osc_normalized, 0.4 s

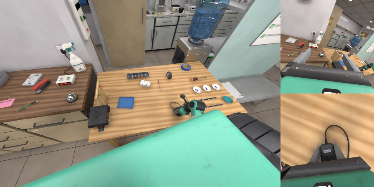R 361 -433 820, 40 15 -90, 36 -93 0, 45. L 363 614 1222, 84 -54 -7, -52 -83 21, 110. Base. Head -20 53. Camera 121 -24 1531, 57 -21 -80, -34 -94 0

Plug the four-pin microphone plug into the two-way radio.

[0.003, -0.001, -0.001, 0.000, 0.000, 0.000, -0.16, 0.000, 0.000, 0.000, 0.000, 0.000, 0.000, -1.00, 0.000, 0.000, 0.000, 0.000, 0.000]
